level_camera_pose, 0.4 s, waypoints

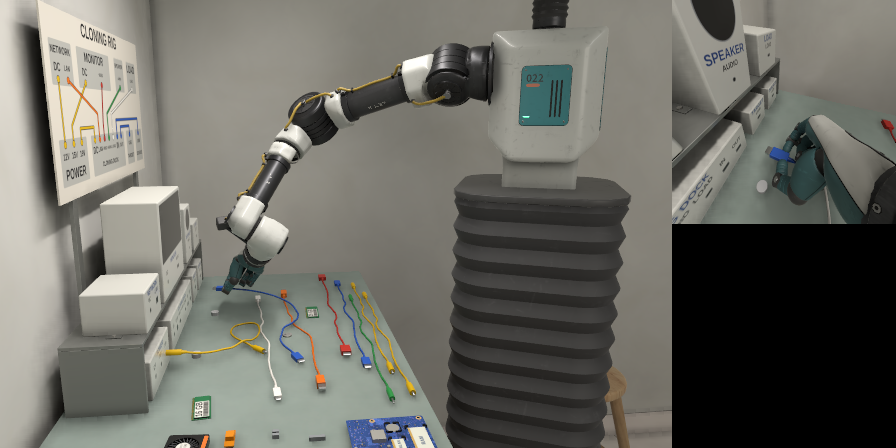R -268 425 1223, -52 85 -2, -9 -2 100, 4, tips 18 33 106, 18 60 108, 7 45 63, -10 43 55, -22 42 51. Base. Camera 470, 0 21 98, 100 0 0
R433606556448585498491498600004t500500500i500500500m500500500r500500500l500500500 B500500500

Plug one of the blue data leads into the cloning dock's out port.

R423611555448586496489498599000t501515492i504483489
